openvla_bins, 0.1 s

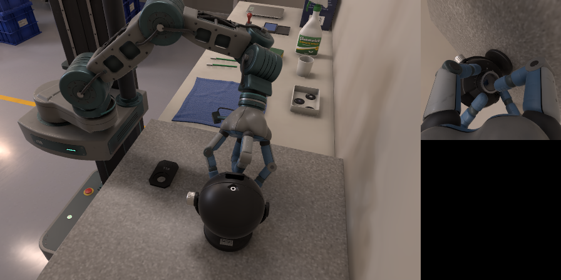R 53 88 656, -22 97 -7, 97 23 3, 63, tips 0 -41 157, 21 0 124, 0 41 157, -21 0 124. Camera 594, 3 -75 -66

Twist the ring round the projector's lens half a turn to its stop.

128 128 128 126 137 117 100 128 128 128 128 128 128 128 128 128 128 128 128
